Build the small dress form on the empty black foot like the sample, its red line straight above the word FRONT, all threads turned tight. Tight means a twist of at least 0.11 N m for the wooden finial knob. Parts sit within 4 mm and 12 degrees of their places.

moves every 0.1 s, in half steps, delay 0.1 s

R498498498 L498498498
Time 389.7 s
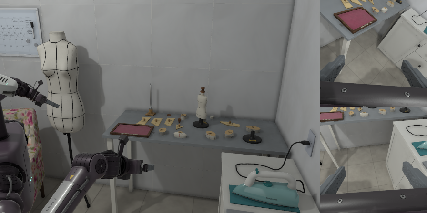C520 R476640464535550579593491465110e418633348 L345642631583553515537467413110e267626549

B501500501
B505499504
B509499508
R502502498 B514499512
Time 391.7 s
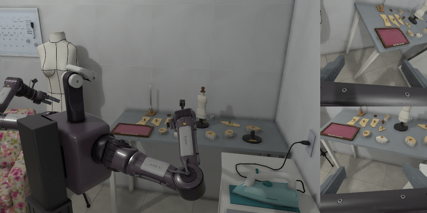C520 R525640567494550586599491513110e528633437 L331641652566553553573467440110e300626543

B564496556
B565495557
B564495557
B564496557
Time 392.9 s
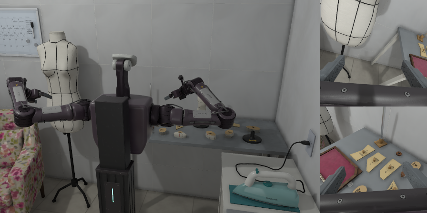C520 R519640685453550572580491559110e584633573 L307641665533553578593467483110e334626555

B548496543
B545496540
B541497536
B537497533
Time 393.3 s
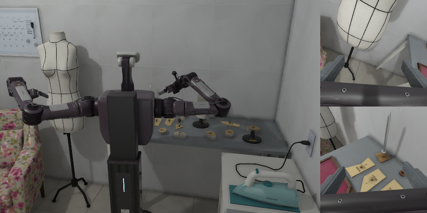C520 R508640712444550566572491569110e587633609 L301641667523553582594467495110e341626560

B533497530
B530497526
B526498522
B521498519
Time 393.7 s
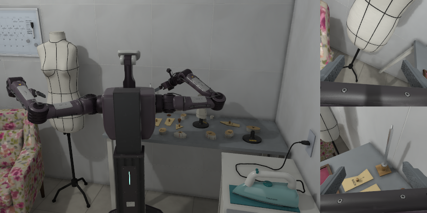C520 R499640730439550561566491574110e586633633 L296641667516553583594467503110e345626565

B516498515
B512498511
B508499507
hold
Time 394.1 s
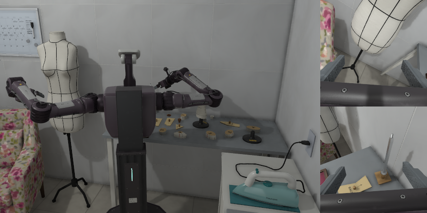C520 R494640737436550559563491577110e585633644 L294641667513553584594467506110e347626566

hold
hold
hold
hold
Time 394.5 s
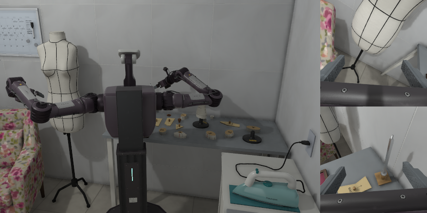C520 R494640737436550559563491577110e585633644 L294641667513553584594467506110e346626566

hold
hold
hold
R500494502498506500500 L513494505500502502500
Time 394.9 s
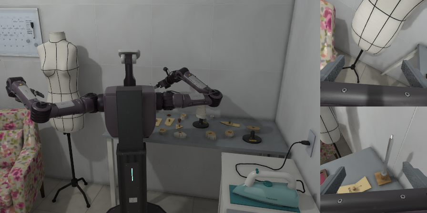C520 R494640737436550559563491577110e585633644 L294642667513553584594467506110e346626566

R499488508496512497500 L530494516497504504500
R495484513493520497500 L549502530493508505500
R490482519489526494460 L566510539490512508500
R488482520487530493460 L577522543490516510500
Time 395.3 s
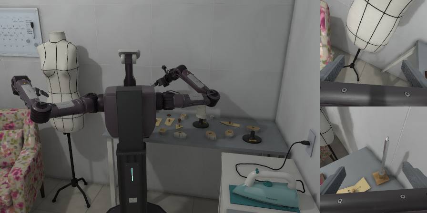C520 R493637740447555564573493568110e580636658 L304642673515558580596472502110e346626567

R486484520487532493460e455474587 L581534544488518510500
R485488517487532493500e457452569 L578538539488516510500e490500508
R485490515487530495460e462432550 L575540534488516510500e485504515
R487492516484528497460e466410530 L576542530486516510500e479504525
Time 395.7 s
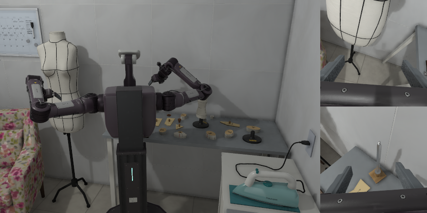C520 R489635745465565568587496549068e571626673 L321651683520566572597479492110e344627569

R487492516484530497467e464400520 L576546530484518511500
R487496516482532497500e455396514 L576554530483518513500
R487496516482532497500e447400510 L578556531483518515500
R489496516482532499500e439410509 L578558529481518515500
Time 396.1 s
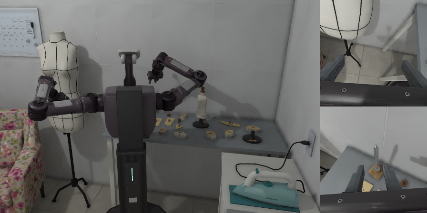C520 R486634749482574565596499527035e561604677 L338663690522577560597487481110e338625576

R489496516482532499500e433418508 L576560526481516515500
R487496516482532499500e426426506 L576562526483516515500
R487496516482532499500e420434505 L575562524483516515500
R488494518482532499500e416444505 L569560523485512515500
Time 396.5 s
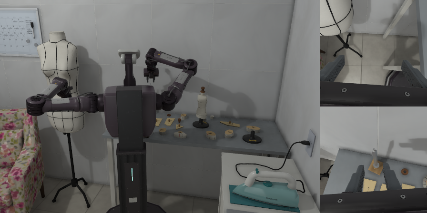C520 R482633753499583556600500502035e545587678 L355677696519587545595495470110e330625592

R488492520484532501500e414452504 L563556522487510514500
R492494521483532503500e412464504 L550546515490508512500
R498496524483532503500e412474504 L535532511492506509500
R502504521485530503500e419486507 L522516504
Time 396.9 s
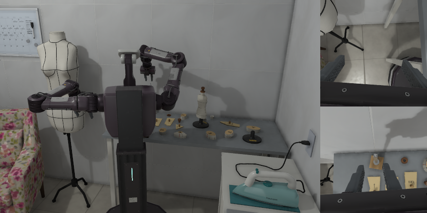C520 R480632759510590543597500477035e526578679 L366688701513592537593501464110e325628609

R507516516485528505500e437498513 L508504500
R511522508489524504500e455506514 L503498496500500500500
R509518504493516503500e470506509
R504512499496508501500e482504507
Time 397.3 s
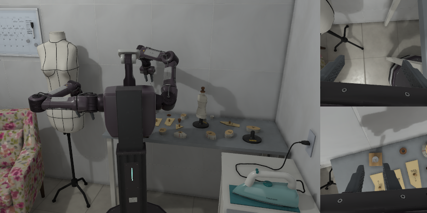C520 R481636762514594532592500460035e516578680 L366689701513592536593501464110e325628610

Re491502504
hold
L502498498
hold
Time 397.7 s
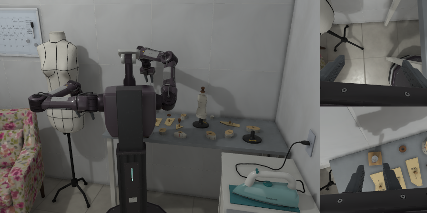C520 R481637762515594531591500459035e516578680 L366689701513592536593501464110e325628610

hold
R505498497
hold
R505498497 L505496497
hold
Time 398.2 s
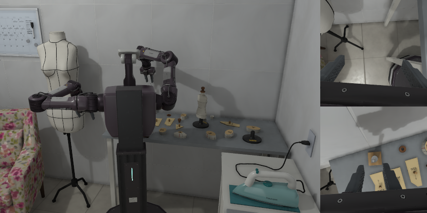C520 R482637762515594531591500459035e516578680 L367688701513592536593501464110e325628610

L502498498
hold
R503496494
R503486482e498490487
R502478466e503476472
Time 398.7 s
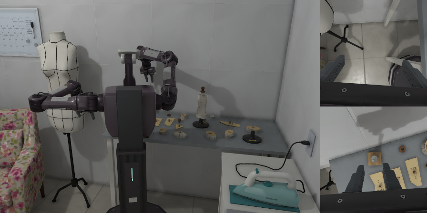C520 R482636761515594531591500459035e516578680 L367688701513592536593501464110e325628610

R500480437e517462452
R498488414500498502500e529458440
R497504406e540472450
R498520412498498502500e542490469
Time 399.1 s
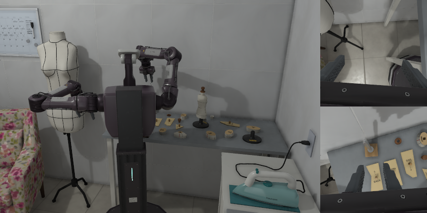C520 R481633746514594532592500460035e521570670 L367688700513592536593501464110e325628610

R498520435
R498514459
R498506479
hold
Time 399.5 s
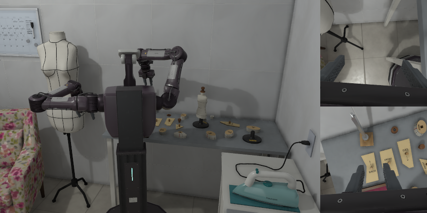C520 R480637734513594531592500461035e529569664 L367688701513592536593501464110e325628610

hold
hold
B500499500
B503490499
B508475496
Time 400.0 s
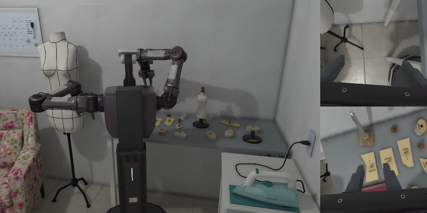C520 R480637734513594531592500461035e531569665 L367689701513592536593501464110e326628611

B513462494
B515455493
B515456494
R497498495 B512464495
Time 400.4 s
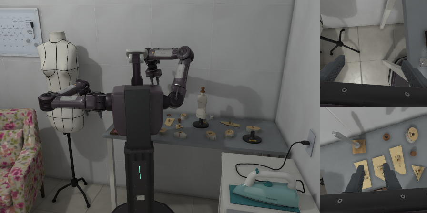C520 R500637741513594531591501459035e550569671 L386688710513592536593501462110e344629621

L489500492500500500500 B507478497
hold
hold
hold
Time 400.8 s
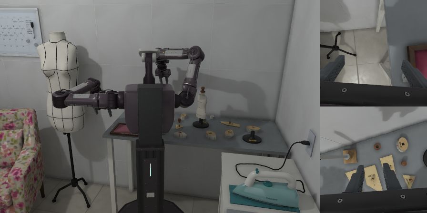C520 R509637743513594531591501458035e555568672 L395688713513592536592502462110e350628623

hold
hold
hold
hold
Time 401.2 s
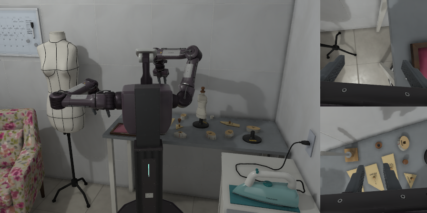C520 R508637743514594531591500458035e555569672 L394688713514592536592501462110e350629624

hold
hold
hold
R495490505e480492496
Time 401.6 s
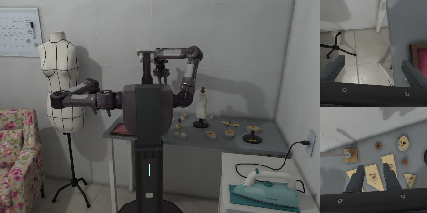C520 R507637743514594531591500458035e555569672 L394688713514592536592501462110e350628624

R483478513e459484490
R465468526e437488500
R446466539
R432478548
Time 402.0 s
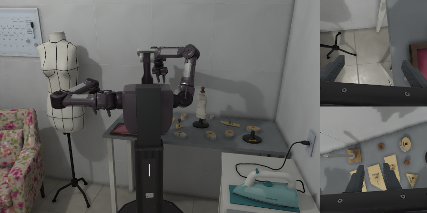C520 R502632748514594531591500458035e542566673 L394688713513592536592501462110e350628624

R427492555
R433512553
R445526545502498500500
R468530531
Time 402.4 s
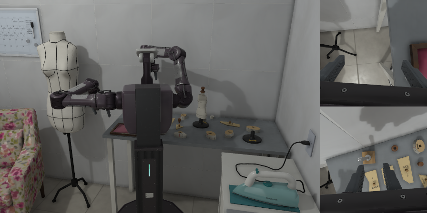C520 R486632760514594530591500458035e523572680 L394689713514592536592501462110e350629624

R489528516502500500500
R501516506
hold
R501498496
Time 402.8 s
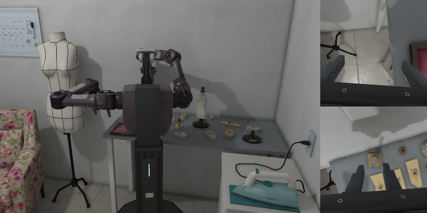C520 R483637764514594531591500459035e521575683 L394688713513592536592501462110e350628624

hold
hold
hold
R507510505
